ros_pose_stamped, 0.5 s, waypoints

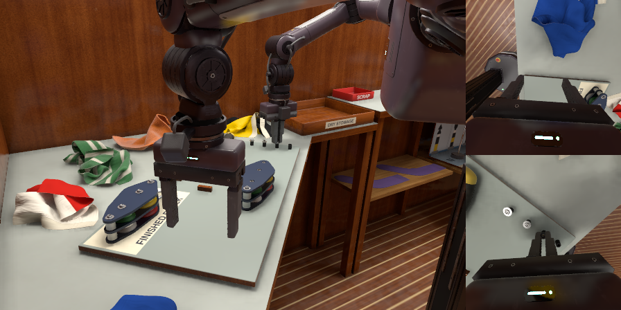R 394 -328 46, 0 0 -100, -74 -67 0, 7. L 385 346 147, 0 0 -100, 100 1 0, 79. Base. Camera 223 736 416, 27 -89 -37, -96 -29 0
right_pose: {position: {x: 0.3944, y: -0.3279, z: 0.0459}, orientation: {x: -0.915, y: 0.404, z: 0.001, w: 0.000}}
right_gripper: {position: 0.0075}
left_pose: {position: {x: 0.3851, y: 0.3461, z: 0.1469}, orientation: {x: 0.704, y: 0.710, z: 0.000, w: 0.001}}
left_gripper: {position: 0.0792}
base: {forward: 0.0000, left: 0.0000, turn_left: 0.000}

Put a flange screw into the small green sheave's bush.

right_pose: {position: {x: 0.3942, y: -0.3116, z: 0.0909}, orientation: {x: -0.923, y: 0.384, z: 0.002, w: 0.003}}
right_gripper: {position: 0.0003}
left_pose: {position: {x: 0.3850, y: 0.3459, z: 0.1471}, orientation: {x: 0.704, y: 0.710, z: 0.000, w: 0.002}}
base: {forward: -0.0001, left: 0.0000, turn_left: 0.000}
